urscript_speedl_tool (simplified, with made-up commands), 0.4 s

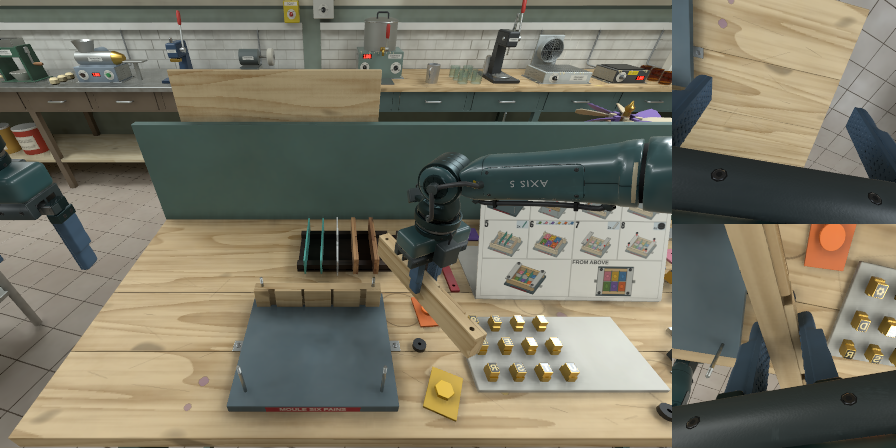R 155 426 410, 0 100 0, 91 0 42, 24. L -372 272 304, 0 100 1, -100 0 0, 110. Base. Head 0 36. Camera 587, 0 59 81, 100 0 0

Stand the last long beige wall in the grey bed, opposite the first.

right: speedl(in_tool([-0.019, -0.256, 0.005, 0.00, 0.00, -1.28]), a=5)
right: rq_move(254)
left: speedl(in_tool([0.000, 0.000, 0.000, 0.00, 0.00, 0.00]), a=5)
left: rq_move(0)
set_base([0.000, 0.000, 0.000])
set_head([0.00, 0.00])
